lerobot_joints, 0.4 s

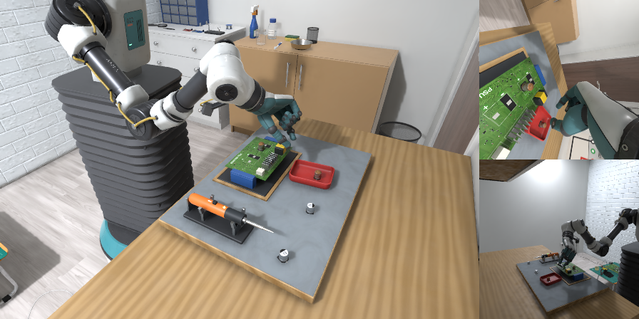R joints 49 8 92 42 -93 -84, 663 -188 110, 61 -5 -79, 7 100 0, 12, tips 15 28 125, 15 65 126, 7 44 74, -10 40 66, -22 39 60. Torso joints 250. Base. Camera 793 -788 475, -33 75 -58, 92 39 -1
{"j1.pos": 48.7, "j2.pos": 8.0, "j3.pos": 92.0, "j4.pos": 42.2, "j5.pos": -92.8, "j6.pos": -84.0, "grip.pos": 12, "thumb_x.pos": 15.0, "thumb_y.pos": 27.7, "thumb_z.pos": 124.5, "index_x.pos": 14.9, "index_y.pos": 65.3, "index_z.pos": 125.6, "middle_x.pos": 6.5, "middle_y.pos": 43.8, "middle_z.pos": 74.2, "ring_x.pos": -9.7, "ring_y.pos": 40.1, "ring_z.pos": 66.2, "little_x.pos": -21.5, "little_y.pos": 39.3, "little_z.pos": 59.7, "t1.pos": 249.7, "forward.pos": 0.0, "left.pos": 0.0, "turn_left.pos": 0.0}

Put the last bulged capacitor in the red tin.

{"j1.pos": 37.6, "j2.pos": 7.8, "j3.pos": 111.3, "j4.pos": 40.4, "j5.pos": -97.2, "j6.pos": -75.4, "grip.pos": 12, "thumb_x.pos": 14.9, "thumb_y.pos": 27.8, "thumb_z.pos": 124.5, "index_x.pos": 14.6, "index_y.pos": 65.6, "index_z.pos": 125.6, "middle_x.pos": 6.5, "middle_y.pos": 43.8, "middle_z.pos": 74.3, "ring_x.pos": -9.7, "ring_y.pos": 40.1, "ring_z.pos": 66.3, "little_x.pos": -21.3, "little_y.pos": 39.3, "little_z.pos": 59.8, "t1.pos": 249.7, "forward.pos": 0.0, "left.pos": -0.1, "turn_left.pos": 0.0}
